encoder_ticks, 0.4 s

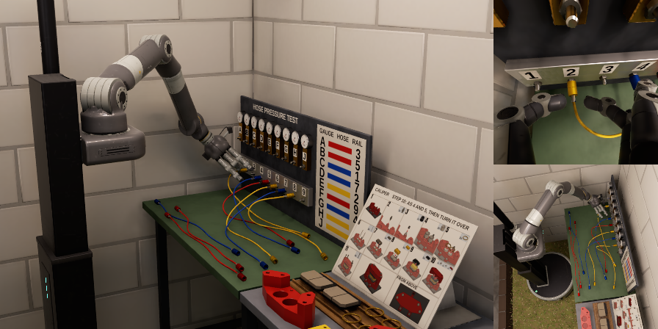R joints -43 67 -4 81 104 -36 50, 716 359 127, 69 -14 -71, -20 -98 0, 26, tips 0 -27 159, 30 109 170, 0 23 161, -30 104 171. Torso joints 987. Base. Camera -508 -1946 830, 47 85 -26, 88 -48 -1
1554,2809,1999,2975,3226,1641,2617,26,0,-27,159,30,109,170,0,23,161,-30,104,171,987,0,0,2048

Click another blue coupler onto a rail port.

1504,2705,1962,3164,2940,1710,2800,29,0,-27,158,30,123,158,0,25,160,-30,124,157,987,0,0,2048
